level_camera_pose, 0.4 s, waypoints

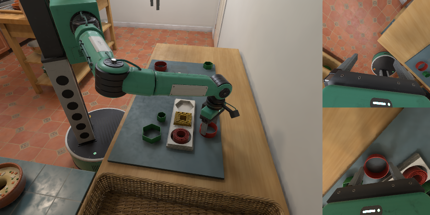R 206 603 560, -1 100 -1, -70 -1 -71, 73. L -48 367 1556, 0 100 0, 39 0 -92, 110. Base. Camera 1448, 0 66 75, 100 0 0
R551651390499600499430499429073 L488592639500600500539500408110 B500500500

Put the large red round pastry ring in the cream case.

R551641390499600499430499429067
